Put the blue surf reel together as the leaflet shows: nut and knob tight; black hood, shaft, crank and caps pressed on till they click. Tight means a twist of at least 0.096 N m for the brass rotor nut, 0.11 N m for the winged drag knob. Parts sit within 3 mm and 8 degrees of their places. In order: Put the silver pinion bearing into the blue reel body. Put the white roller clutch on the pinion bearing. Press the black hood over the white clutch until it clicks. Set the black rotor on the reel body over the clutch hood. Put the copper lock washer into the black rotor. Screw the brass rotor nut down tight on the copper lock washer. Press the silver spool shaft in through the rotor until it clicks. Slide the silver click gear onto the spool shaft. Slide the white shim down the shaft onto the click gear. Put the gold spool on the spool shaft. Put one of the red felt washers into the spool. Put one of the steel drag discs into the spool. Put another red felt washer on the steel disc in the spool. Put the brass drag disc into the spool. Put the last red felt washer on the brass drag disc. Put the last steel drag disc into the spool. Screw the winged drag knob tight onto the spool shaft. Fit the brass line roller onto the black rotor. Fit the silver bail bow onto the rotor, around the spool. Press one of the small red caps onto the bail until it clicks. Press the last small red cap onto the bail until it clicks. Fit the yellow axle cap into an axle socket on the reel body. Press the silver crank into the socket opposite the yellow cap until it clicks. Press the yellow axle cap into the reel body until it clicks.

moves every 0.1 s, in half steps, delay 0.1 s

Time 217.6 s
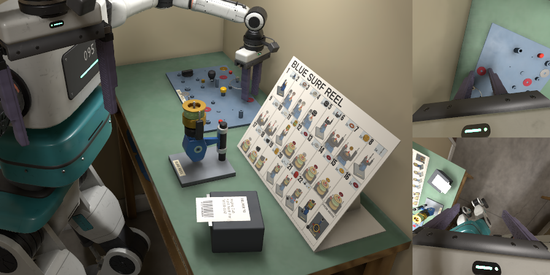C534 R452592392500600500422500438128e406560344 L542685581500600500431500427042e470602596

hold
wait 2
L502512498
L501522496500502500500
L501518496
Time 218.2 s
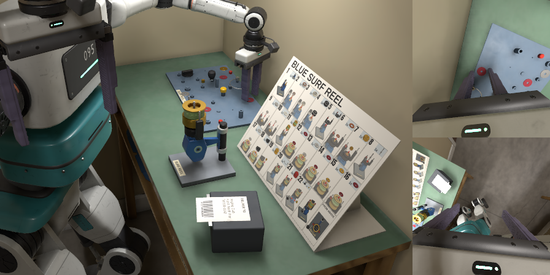C534 R451592392500600500422500438128e406560344 L542686581500600500431500427042e471603596

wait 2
L500502500500500500460
L500502500500500500460
L500502500500500500460
hold
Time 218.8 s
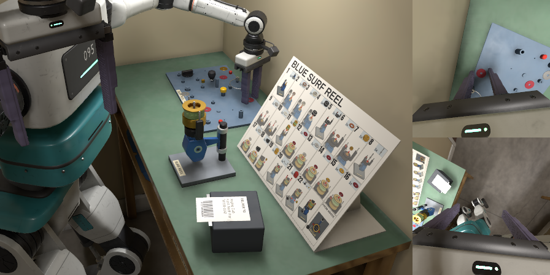C534 R451592392500600500422500438128e406560344 L543688580500600500431500428042e471603596

L500502500500500500460
hold
L500498498
L497480494
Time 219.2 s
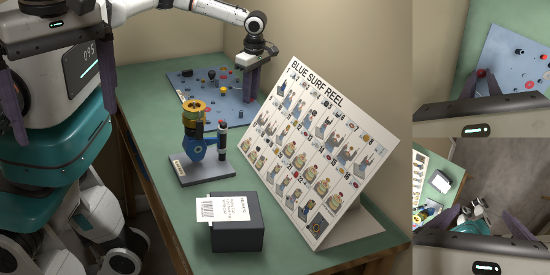C534 R452592392500600500422500438128e406560344 L542688580500600500431500428028e471603596

L493458485
L481444465
L471438446500498500500
L466440431
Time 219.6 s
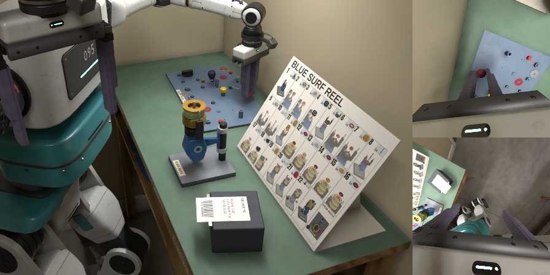C534 R452592392500600500422500438128e406560344 L539676573501600500431501427028e468601598

L461444424
L460446422
L458448421
Re500500502 L457450417e515486493
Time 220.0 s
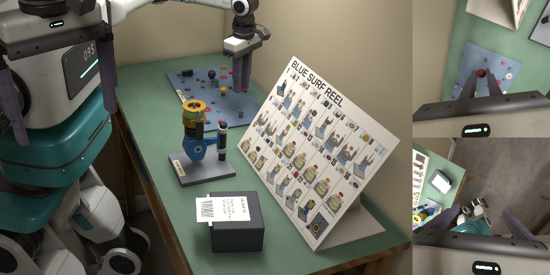C534 R452592392500600500422500438128e406560344 L531665558501600501432501427028e467599598

L459452416
L458452419
L457454417498498502500
L457454417
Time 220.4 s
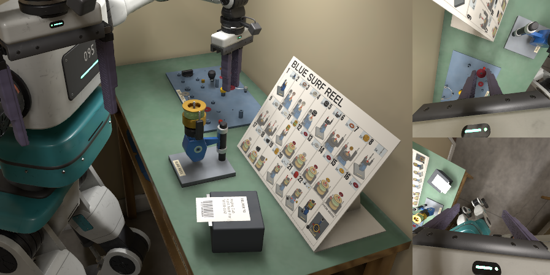C534 R452591392500600500422500438128e406560344 L520653537501600500432501427028e473596595

L457456417
L457458417e544472465
L457458415e549470458
L457458415e553470447
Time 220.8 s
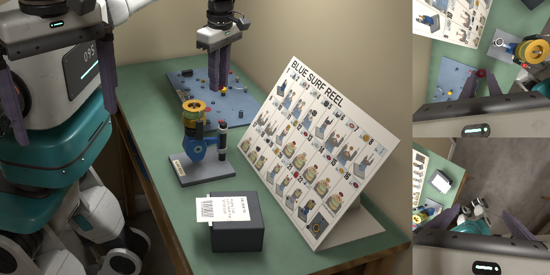C534 R452592392500600500422500438128e406560344 L511643519501600500432501426028e483591587

L457462415
L459466414
L460470418
L464480430
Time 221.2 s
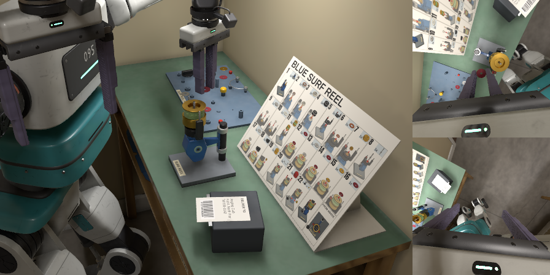C534 R452592392500600500422500438128e406560344 L501635500501600501432501426028e495584573

L471492443
L480504461
L490512478
hold
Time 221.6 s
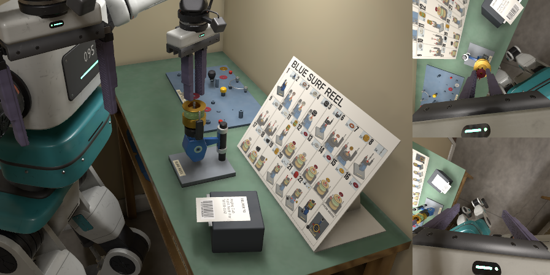C534 R452592392500600500422500438128e406560344 L496635491500600500432500426028e499582564

hold
L500500500
L500500500500498500500
hold
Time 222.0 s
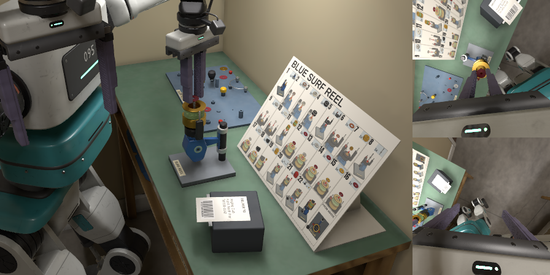C534 R452592392500600500422500438128e406560344 L496636490500600500432500426028e499582564

hold
hold
L502502498
L505502495
L505504495
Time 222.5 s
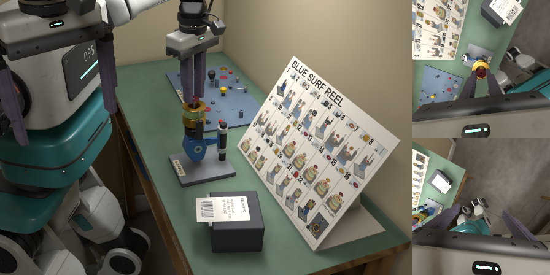C534 R452592392500600500422500438128e406560344 L497636490500600500433500426028e500582564

L502506500
L500508500
L500508500
L500510500e498498502
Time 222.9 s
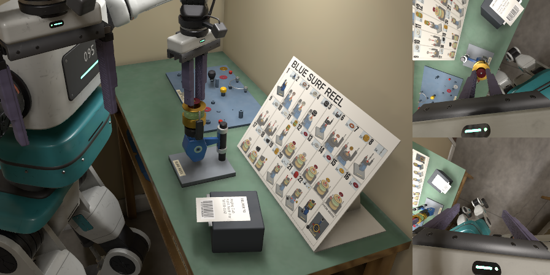C534 R452592392500600500422500438128e406560344 L497637490500600500433500426028e500583564

L500512500
L500510500
L500508500
hold
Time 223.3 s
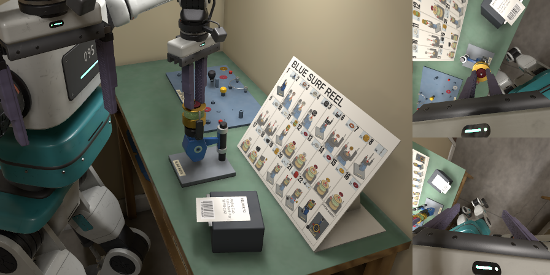C534 R452592392500600500422500438128e406560344 L497640490500600500433500426028e500583564

hold
L500500500500502500510
L500500500500502500509
hold
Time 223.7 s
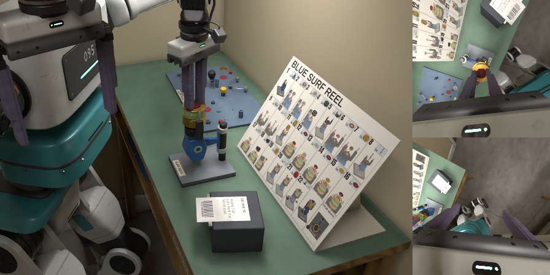C534 R452592392500600500422500438128e406560344 L497640490500600500432500426028e500583564

hold
hold
L501488504
L500470508500502500500
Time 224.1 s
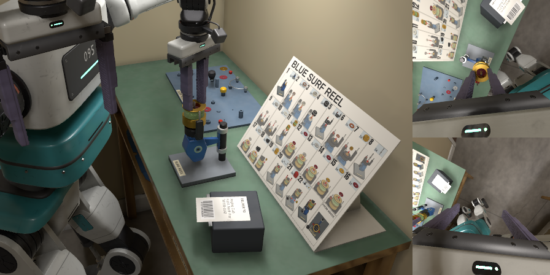C534 R452592392500600500422500438128e406560344 L497640490500600500432500427037e500583564

L501464526500506500500
L504470552500512500500
L506488574500514500500
L507512586500516502505
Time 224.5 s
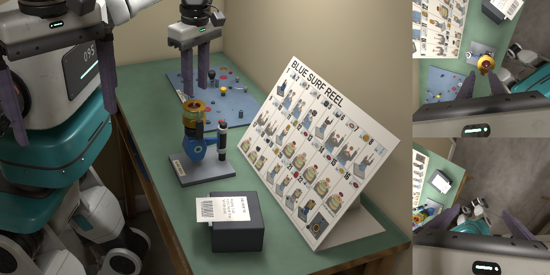C534 R452592392500600500422500438128e406560344 L498633501500600499427500432037e494583574

L507534590502518502500
L507550586502518500500
L505560578502518500500
L504566573502518500500
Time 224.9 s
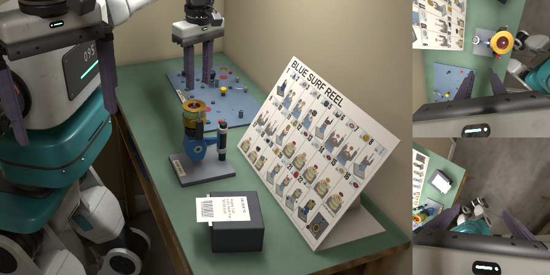C534 R452592392500600500422500438128e406560344 L499643520500600500418500443042e479592590

L505572568500518500500
L504576564500518500500
L504578562502518500500
L505580558502518498500
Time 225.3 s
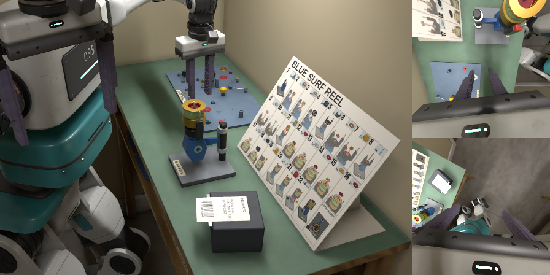C534 R452592392500600500422500438128e406560344 L500660535499600500411499455042e464598600

L504580554500516498500
L504578552500516498500
L505570546502516500500
L503558536502512500500
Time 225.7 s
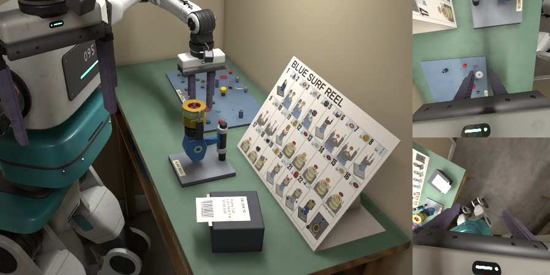C534 R451592392500600500422500438128e406560344 L501676545500600500406500465042e455600603

L501542528500508498500
L502528520500506498500
L502514512
hold
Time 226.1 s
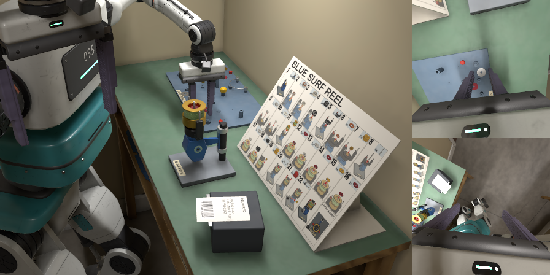C534 R451592392500600500422500438128e406560344 L502685551500600500404500472042e452600604

hold
hold
L500500500
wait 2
L498514498500502500500
L498524498
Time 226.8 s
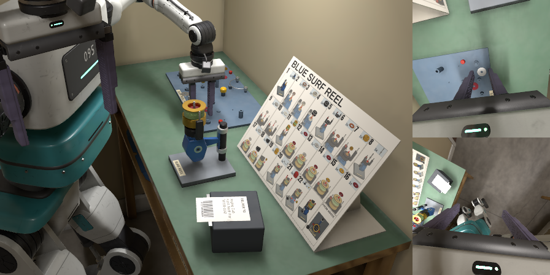C534 R452592392500600500422500438128e406560344 L502685551500600500404500472042e452600604

L498516500
hold
L500504500500500500460
L500504500500500500460
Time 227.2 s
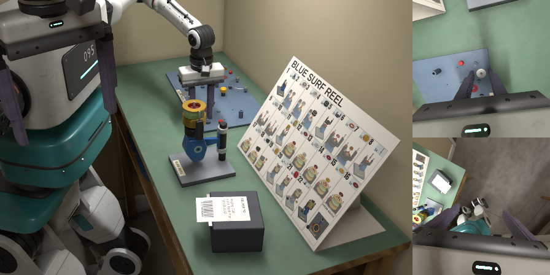C534 R451592392500600500422500438128e406560344 L501688551500600500404500472042e452600604

L500504500500500500460
L500504502500500500466
hold
hold
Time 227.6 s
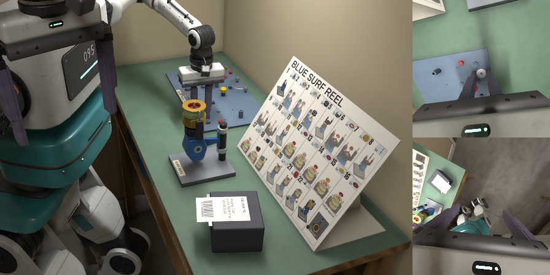C534 R451592392500600500422500438128e406560344 L501688551500600500404500472028e452600604

L500490498500498500500
L499466494500494500500
L499438482500490500500
L497422466500486500500
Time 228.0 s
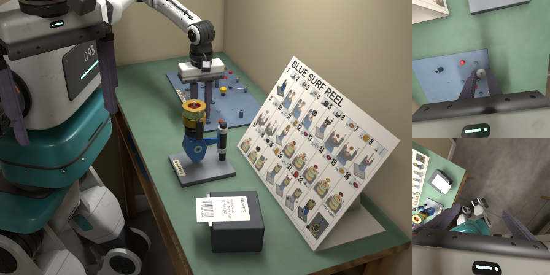C534 R452592392500600500422500438128e406560344 L501682550500600500405500469028e452600604

L496414450500482502500
L495414442500480502500
Re500500500 L494416438500480502500e559490478
L495418434500480502500e568478471
